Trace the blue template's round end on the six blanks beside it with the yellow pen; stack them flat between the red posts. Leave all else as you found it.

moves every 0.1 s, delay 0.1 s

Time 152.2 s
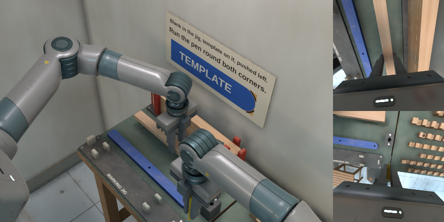C546 R516734383498600498567500426012e571669318 L506752454500600501573499569033e424673471

L449495467e468494509
L446499464e466497509
L446499464499501501500e470499507
L446499464e471499506
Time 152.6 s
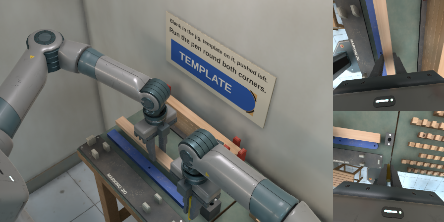C546 R516734383498600498567500426012e571669318 L490750443501600501573499568033e413669474

L449500466
L454501469
L465502475499501501500
L476502482
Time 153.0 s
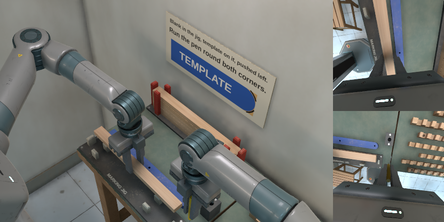C546 R516734383498600498567500426012e571669318 L473750431500600501574499568033e403669475

L487502490
hold
hold
hold
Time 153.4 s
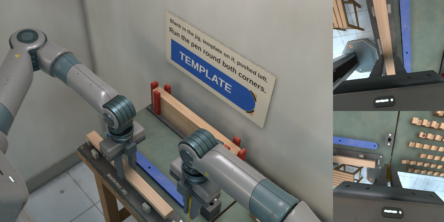C546 R516734383498600498567500426012e571669318 L468751428500600500574500567033e400670476

L501505498
L501511497
L501518497
L500520498
L499521499
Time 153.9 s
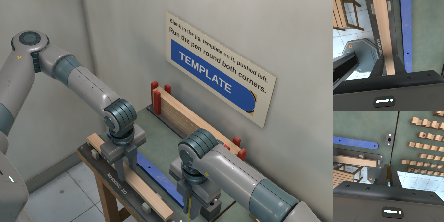C546 R516734383498600498567500426012e571669318 L469755427500600500574500567033e401672476

L499518499500500499500
L499511500
L498505500
L498501501
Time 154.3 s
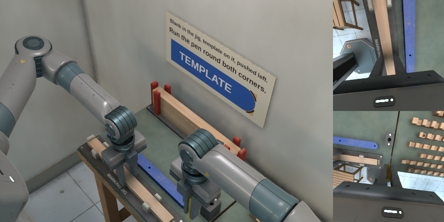C546 R516734383498600498567500426012e571669318 L469761427500600500574500567033e401676476

hold
hold
hold
L498500501501500501511
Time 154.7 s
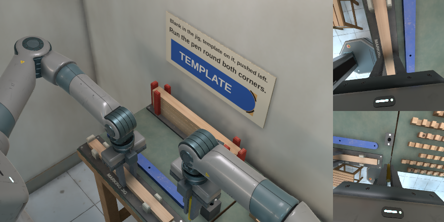C546 R516734383498600498567500426012e571669318 L469762427501600499574500567033e401677476

L498498501
L499493500e502492500
L500485499
L501473499
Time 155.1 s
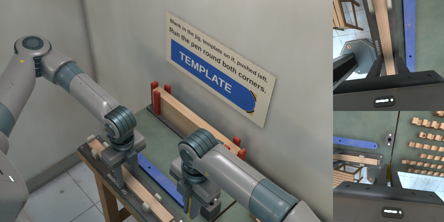C546 R516734383498600498567500426012e571669318 L468761428500600500574500567044e401676476

L505466503
L516470514
L527482525500499500500
L533493530
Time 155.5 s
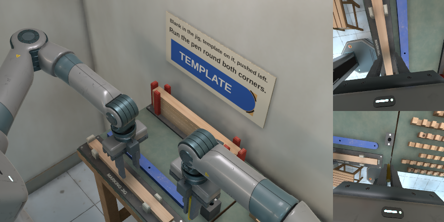C546 R516734383498600498567500426012e571669318 L471751431500600500574500567044e401670476

L531500528
L524502521
L516501514
L508500508e505498499
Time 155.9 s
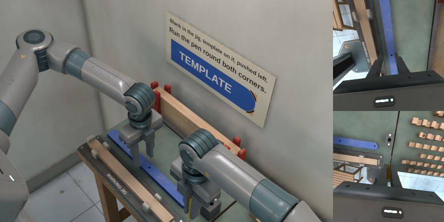C546 R516734383498600498567500426012e571669318 L481751440500600500574501568044e405670475

L503499503
hold
hold
hold
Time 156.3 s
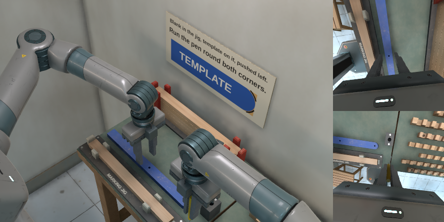C546 R516734383498600498567500426012e571669318 L483751442500600500574500568044e406669475

L500506499
L500514499
L499525499
L499530499
L499529498
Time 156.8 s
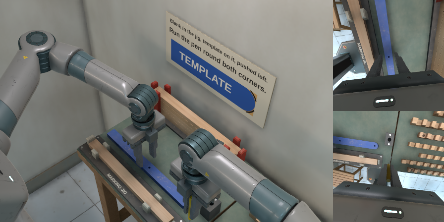C546 R516734383498600498567500426012e571669318 L483755442500600500574500568044e406672475

L500522498
L499513498
hold
hold
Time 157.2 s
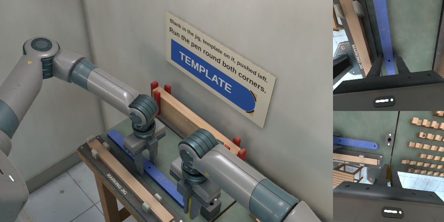C546 R516734383498600498567500426012e571669318 L483764442500600500574500568044e407677475

L500499499500500500460
L500499499500500500460
L500499499500500500468
hold
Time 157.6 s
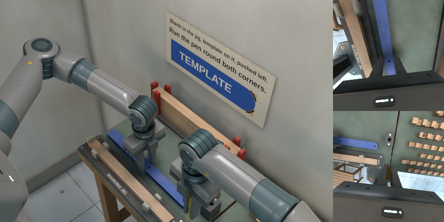C546 R516734383498600498567500426012e571669318 L483764442500600500574500568033e407677475

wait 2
L500494499
L500487499
L499478499
L498471498
L490466490e495482500
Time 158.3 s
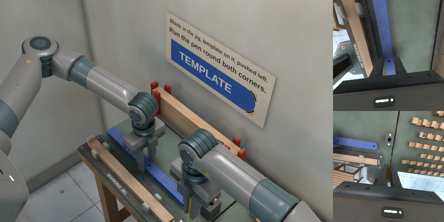C546 R516734383498600498567500426012e571669318 L483760442500600500574500568033e407676475

L481468481e492482500
L470478471e488487501
L465490466500501500500e488493501
L469498470
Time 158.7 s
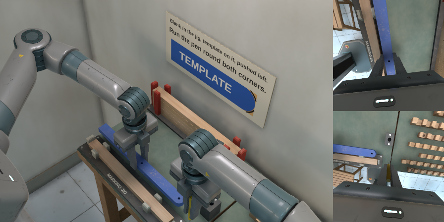C546 R516734383498600498567500426012e571669318 L476751435500600501574499568033e403670476

L477502477
L487502487
hold
hold
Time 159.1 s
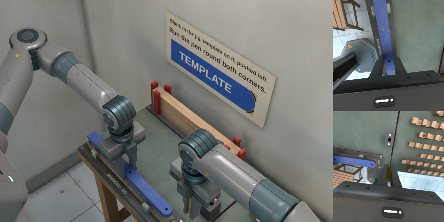C546 R516734383498600498567500426012e571669318 L469751428501600500574499567033e401669476

hold
hold
L499504499
L499510499
L499515499
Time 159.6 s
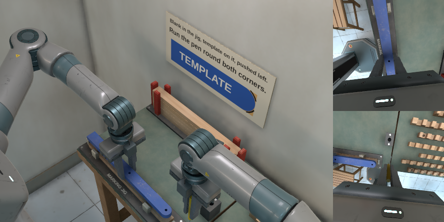C546 R516734383498600498567500426012e571669318 L469752427500600500574500567033e400670476

L500515500
L499510500
L498505500
hold
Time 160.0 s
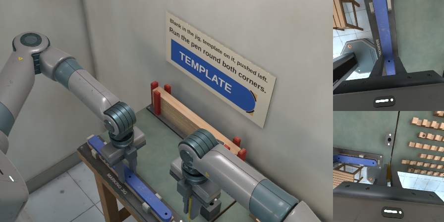C546 R516734383498600498567500426012e571669318 L469757428500600500574500567033e401673476

hold
hold
R495500505
R490502511
R482505521
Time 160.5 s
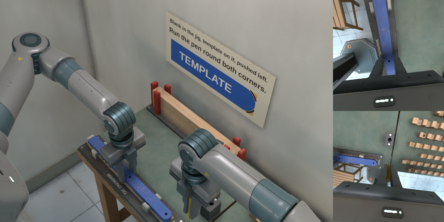C546 R515734384498600498567501426012e571669319 L469757428501600500574499567033e400673476

R476508528
R474512528
R477514524 L498500501
R482515514
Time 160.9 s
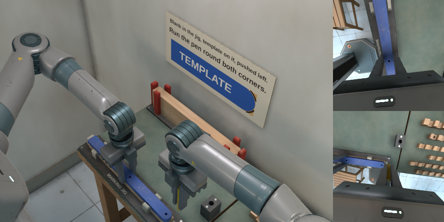C546 R508738393498600498567500426012e566671329 L469757428501600500574499567033e401673476

R487514506
R493510501
R496506499
R498504498
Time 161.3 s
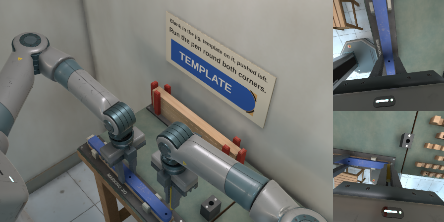C546 R504742395498600498567500426012e563674335 L469757428501600500574500567033e400673476

R499504497
R499503496
R500501495
R499501494
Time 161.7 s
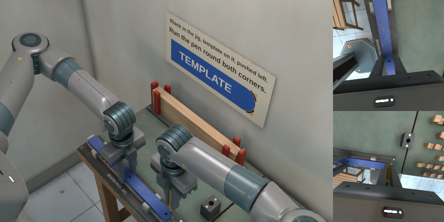C546 R504743395498600499567501426012e563675335 L469757428501600500574500567033e400673476

R499501493
R498501493
R498501493
R497501493
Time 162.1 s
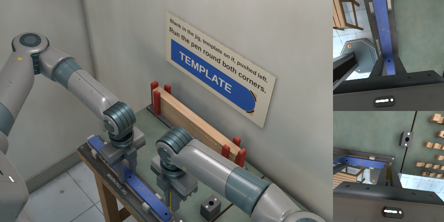C546 R504743393498600499567501426012e564675333 L469757428501600500574500567033e400673476

R497500494
R496498494
R495497494
R494496495
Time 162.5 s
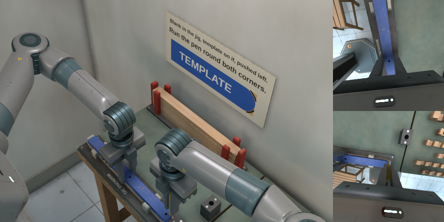C546 R503743391498600498567500426012e564675333 L469757428501600500574500567033e400673476

R493496495
R494498496
R495500498
R497502499
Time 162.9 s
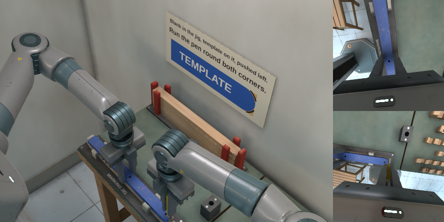C546 R501743390498600498567500426012e564674333 L469757428501600500574500567033e400673476

R498503499
R497503499
R495501499
R494501499
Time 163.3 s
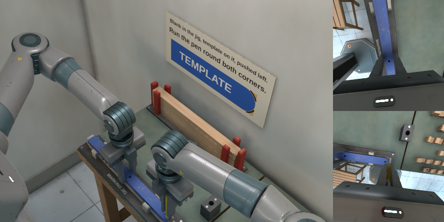C546 R501743389498600498567500426012e564675333 L469757428501600500574500567033e400673476

R493501500
R493501501
R493501501
R493501502
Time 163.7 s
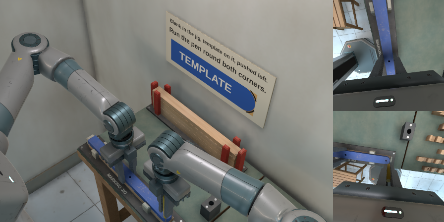C546 R499743389498600498567500426012e563675335 L469757428501600500574499567033e400673476

R493500502
R494499502
R495496500
R497490496
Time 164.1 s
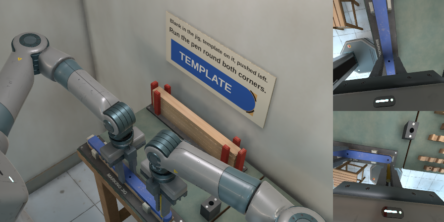C546 R497743390498600498567500426012e563675336 L469757428501600500574499567033e400673476

R501483492
R514479488
R528479485e513486472
R541483484
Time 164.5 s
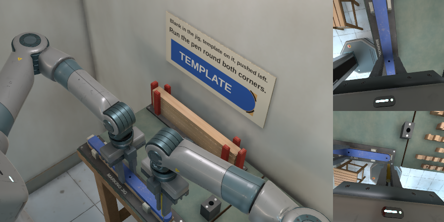C546 R499738388498600499567501426012e564673334 L469757428501600500574499567033e400673476

R545489485
R538494489
R527496493
R514497496
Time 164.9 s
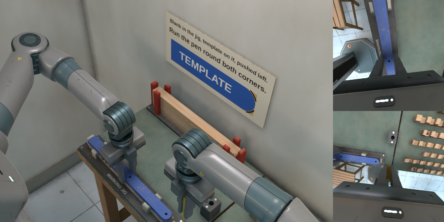C546 R513735383497600499567501426012e570670321 L469757428501600500574500567033e400673476

hold
hold
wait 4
R498500500
hold
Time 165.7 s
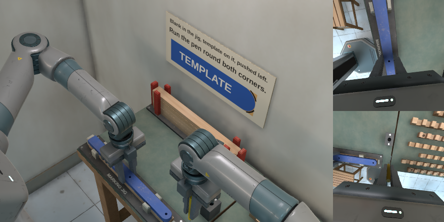C546 R516734383498600498567500426012e571670318 L469757428501600500574500567033e400673476

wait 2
L499498500
L499495499
L500491499
L500487499
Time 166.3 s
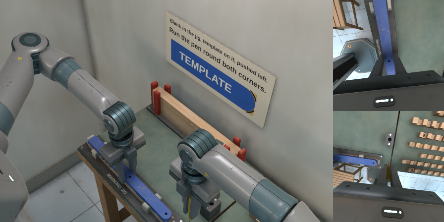C546 R516734383498600498567500426012e571670319 L469757428501600500574500567033e400673476

L500481499
L501476500
R500499499 L509478508
L519485517
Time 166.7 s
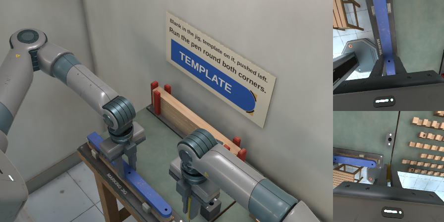C546 R516734383498600498567500426012e571670319 L469751428500600500574499567033e400670476

L529495527
L535504532e515502498
L530519528
L521531519501499500500
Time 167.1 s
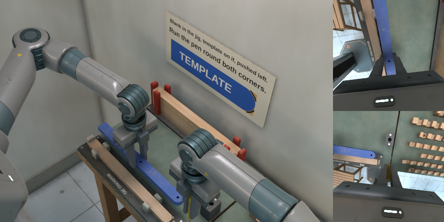C546 R516734383498600498567500426012e571670319 L479750438500600499574501567033e403669476

L510536509
L504533504
L502524500
L500515499
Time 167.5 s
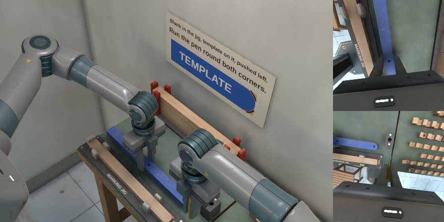C546 R516734383498600498567500426012e571670319 L483762442500600500574500568033e407675475

L500506499
hold
hold
hold
L499499499500500500511
